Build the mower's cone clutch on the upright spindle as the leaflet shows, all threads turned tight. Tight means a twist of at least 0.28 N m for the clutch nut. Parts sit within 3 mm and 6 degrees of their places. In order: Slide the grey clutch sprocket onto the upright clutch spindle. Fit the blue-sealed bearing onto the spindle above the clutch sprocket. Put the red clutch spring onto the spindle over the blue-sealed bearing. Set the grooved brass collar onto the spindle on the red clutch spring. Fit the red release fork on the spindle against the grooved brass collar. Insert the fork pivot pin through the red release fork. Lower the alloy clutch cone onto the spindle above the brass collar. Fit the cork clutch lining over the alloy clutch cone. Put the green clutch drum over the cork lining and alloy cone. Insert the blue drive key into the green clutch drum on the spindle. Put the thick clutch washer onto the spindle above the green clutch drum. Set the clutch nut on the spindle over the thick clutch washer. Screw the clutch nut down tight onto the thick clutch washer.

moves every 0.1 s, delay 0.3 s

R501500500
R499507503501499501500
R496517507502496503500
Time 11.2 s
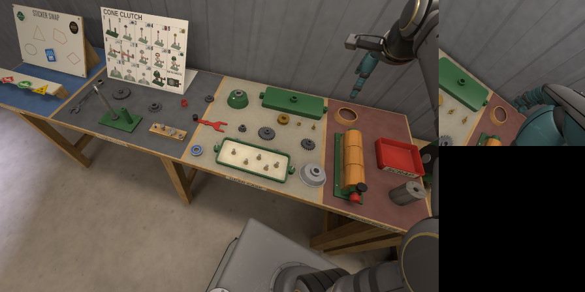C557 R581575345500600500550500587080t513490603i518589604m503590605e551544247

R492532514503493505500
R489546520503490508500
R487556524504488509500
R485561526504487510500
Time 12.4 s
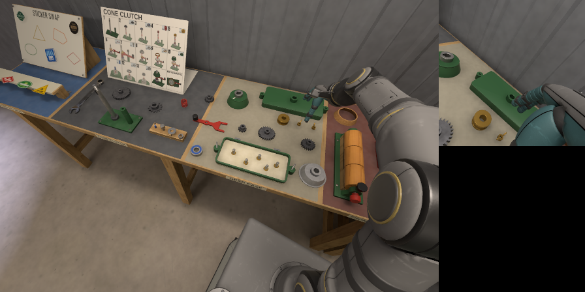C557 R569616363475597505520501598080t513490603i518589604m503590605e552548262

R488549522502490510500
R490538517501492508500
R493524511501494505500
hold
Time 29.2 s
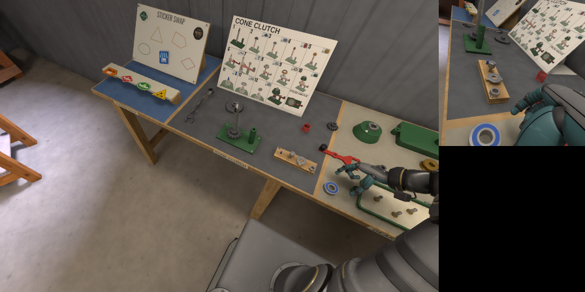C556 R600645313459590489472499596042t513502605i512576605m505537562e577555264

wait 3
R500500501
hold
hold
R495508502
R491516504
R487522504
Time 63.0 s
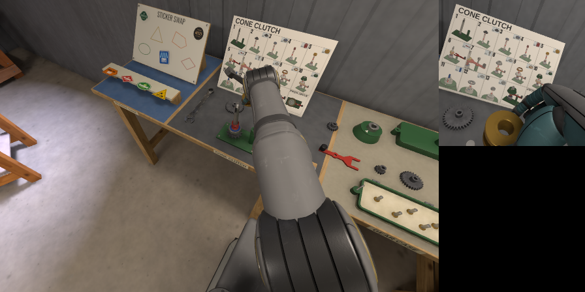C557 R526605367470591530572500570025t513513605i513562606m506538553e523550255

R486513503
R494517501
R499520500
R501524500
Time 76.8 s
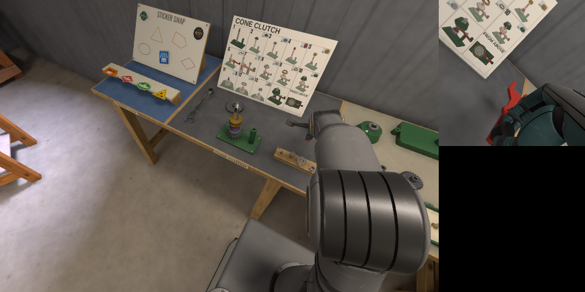C557 R580631351504600506558492581014t514525604i517552606m504551605e537548262

R488492498501474500500t500519493
R488492498501474500500
R487493498500474500500
R486493498501473500500
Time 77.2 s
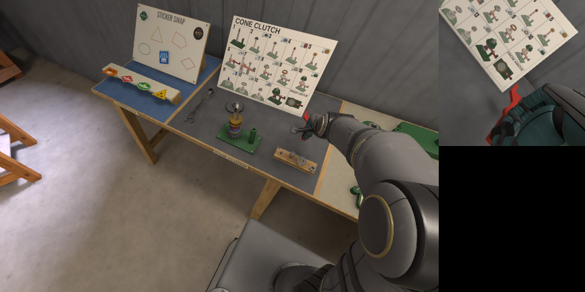C556 R573631351502600507532493595014t515525604i516553606m504551605e547546258

R486493498501473500500
R486494497501473500500
R486494497500474500500t499519493
R485494496500474500500
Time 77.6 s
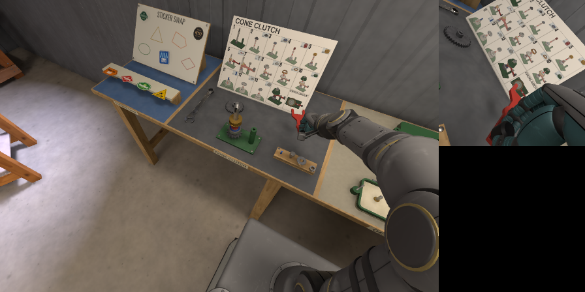C557 R571628350500600507504493600014t515525604i516552606m504551605e554544255

R486494496500474500500
R486495495500474500500
R486495495500474501500
R485496495500474501500
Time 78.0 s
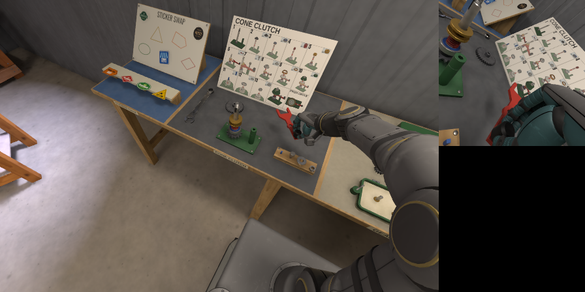C557 R566626349498600507474492596014t514524604i516552606m504551605e555544255

R486496496500474501500
R487497497500474500500
R487498498500474500500
R487499500501476500500
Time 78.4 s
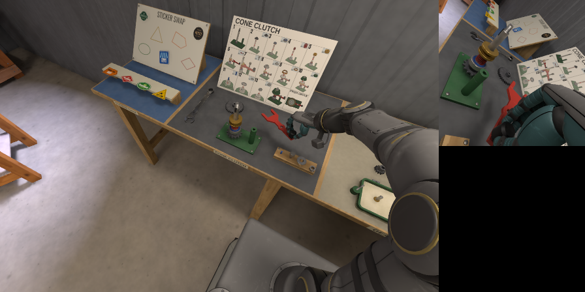C557 R561624347496600506447492585014t513524604i516552606m504551605e556545257

R489501501500477501500
R492501501500482501500e500507517
R494501502500486501500e499506514
hold
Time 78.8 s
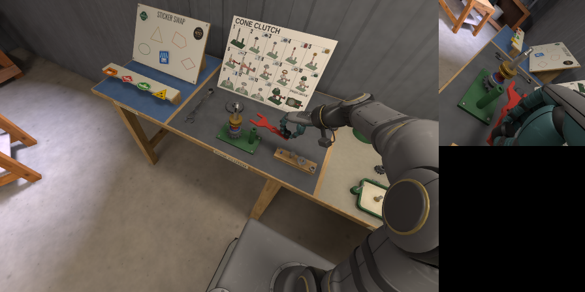C556 R554626347494600505425492566014t513524604i516552606m504551605e556548263

R499501501500496500500
R500500500
hold
hold
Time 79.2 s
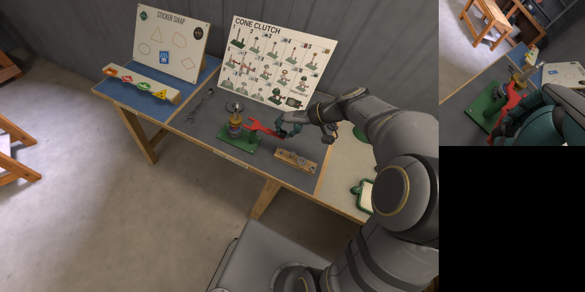C556 R551626348493600504415492551014t513524604i516552606m504551605e556550267

R500505500
R498509501499499500500
R494511503
R490508505498499500500t500519494
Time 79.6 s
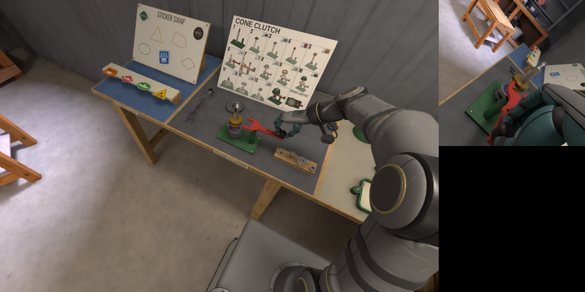C556 R551626348493600504414492550014t513524604i516552606m504551605e556550268

R486504508
R483501510
R483500510
R484499509
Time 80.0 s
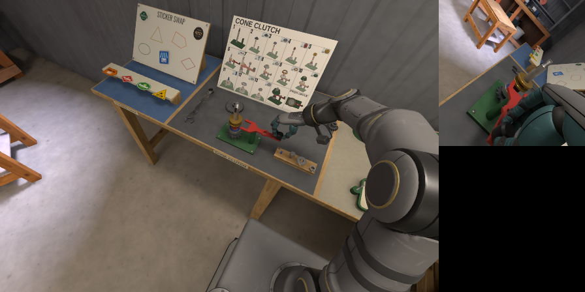C556 R549630349493600502413493550014t512524604i516552606m504551605e556551270

R487500508
R489500507
R493499505
R496499502t502521493m500495498
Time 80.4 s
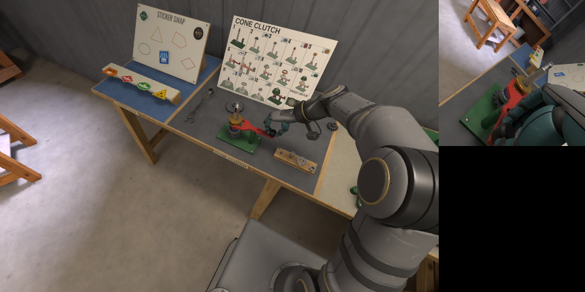C556 R544630352493600501413494550015t511523604i516551606m504551605e555552272

hold
hold
hold
Rt501516495i500488495m500496498
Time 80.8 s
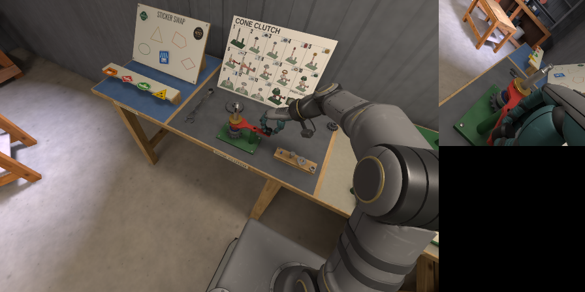C556 R541630354493600501414494550015t511523604i516551606m503551605e554553273

Rt500505499i500496499m500499500
Rt500499500i500501500m500501500
Rt500499500i500501500m500501500
Rt500498500i500502500m500502500
Rt500498500i500502500m500502500
Rt500495500i500507500m500507500
R501500500t501493500i500509500m500509500
Rt501495500i501508499
Rt501498500m501505500
